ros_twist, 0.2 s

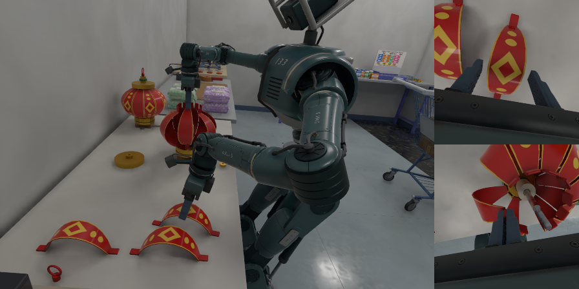R 419 -151 1022, 0 1 -100, -2 -100 -1, 2. L 372 271 847, 25 -4 -97, -16 -99 0, 76. Base. Camera 322 871 1319, -3 -91 -41, -100 0 8

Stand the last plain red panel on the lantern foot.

right_twist: {linear: {x: 0.001, y: -0.002, z: -0.055}, angular: {x: 0.00, y: 0.00, z: 0.00}}
right_gripper: {position: 0.000}
left_twist: {linear: {x: 0.012, y: -0.004, z: -0.051}, angular: {x: 0.00, y: 0.00, z: 0.00}}
left_gripper: {position: 0.076}
cmd_vel: {linear: {x: 0.000, y: 0.000}, angular: {z: 0.00}}
